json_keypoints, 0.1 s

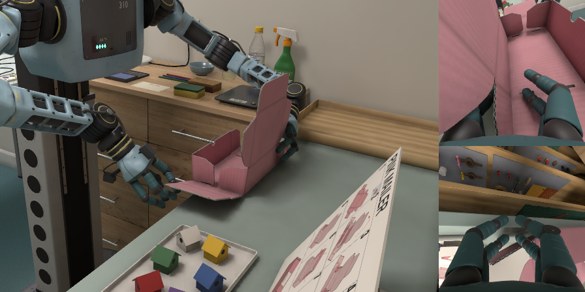R 392 -147 815, 62 30 -73, -35 93 8, 9, tips 19 -13 131, 19 13 131, -19 14 131, -19 -12 131. L 508 166 837, 9 -87 -48, -97 3 -24, 37, tips 19 27 131, 19 -27 131, -19 -27 131, -19 26 131. Base. Camera 903 -867 1313, -44 81 -39, 87 49 5
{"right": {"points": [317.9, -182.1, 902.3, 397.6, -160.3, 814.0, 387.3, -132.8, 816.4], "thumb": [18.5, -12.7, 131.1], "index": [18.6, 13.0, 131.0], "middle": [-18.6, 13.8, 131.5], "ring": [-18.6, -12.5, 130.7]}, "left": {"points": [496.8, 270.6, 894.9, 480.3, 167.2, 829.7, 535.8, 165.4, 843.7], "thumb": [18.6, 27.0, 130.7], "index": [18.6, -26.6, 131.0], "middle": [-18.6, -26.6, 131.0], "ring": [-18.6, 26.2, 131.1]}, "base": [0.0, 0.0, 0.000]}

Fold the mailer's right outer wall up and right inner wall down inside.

{"right": {"points": [345.7, -199.9, 936.0, 403.8, -151.6, 841.7, 388.8, -127.9, 849.0], "thumb": [18.5, -12.7, 131.9], "index": [18.6, 12.8, 131.8], "middle": [-18.6, 12.8, 131.2], "ring": [-18.6, -12.6, 130.4]}, "left": {"points": [495.9, 269.9, 884.9, 487.3, 166.7, 820.7, 528.4, 165.2, 831.6], "thumb": [18.2, 27.8, 131.4], "index": [18.6, -21.4, 130.1], "middle": [-18.6, -26.5, 130.6], "ring": [-18.6, 39.5, 133.5]}, "base": [-0.1, 0.2, 0.000]}
